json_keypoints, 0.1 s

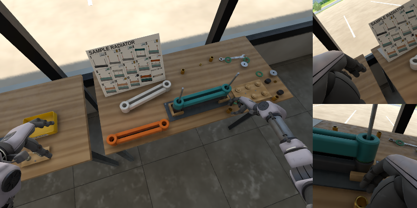R 439 -557 50, 11 40 -91, 97 -26 0, 40, tips 15 19 124, 23 74 125, 5 74 126, -11 40 66, -27 37 60. L 450 311 336, 0 -20 -98, -100 0 0, 96, tips 15 12 123, 26 -105 124, 5 -106 125, -16 -106 122, -40 -102 103. Base. Head -17 64. Camera 219 -18 874, 42 -13 -90, -30 -96 0
{"right": {"points": [426.4, -604.7, 159.6, 410.3, -549.1, 50.2, 468.3, -564.5, 50.3], "thumb": [15.4, 19.1, 124.1], "index": [22.9, 74.0, 125.4], "middle": [5.0, 74.1, 125.6], "ring": [-11.3, 40.0, 66.4], "little": [-27.0, 37.5, 59.9]}, "left": {"points": [449.6, 334.3, 453.4, 391.8, 310.7, 335.6, 507.8, 310.9, 335.8], "thumb": [15.0, 12.0, 123.1], "index": [25.9, -105.4, 124.4], "middle": [5.0, -106.2, 125.3], "ring": [-16.1, -106.3, 121.7], "little": [-39.7, -102.0, 103.2]}, "base": [0.0, 0.0, 0.000], "head": [-0.300, 1.120]}

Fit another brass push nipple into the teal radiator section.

{"right": {"points": [428.1, -604.1, 145.0, 411.9, -549.0, 35.4, 469.9, -564.5, 35.5], "thumb": [15.5, 19.0, 124.1], "index": [23.1, 73.9, 125.4], "middle": [5.0, 74.1, 125.7], "ring": [-11.3, 40.2, 66.8], "little": [-27.1, 37.7, 60.2]}, "left": {"points": [449.6, 334.3, 453.4, 391.8, 310.6, 335.7, 507.8, 310.7, 335.8]}, "base": [0.0, 0.1, 0.000], "head": [-0.298, 1.120]}
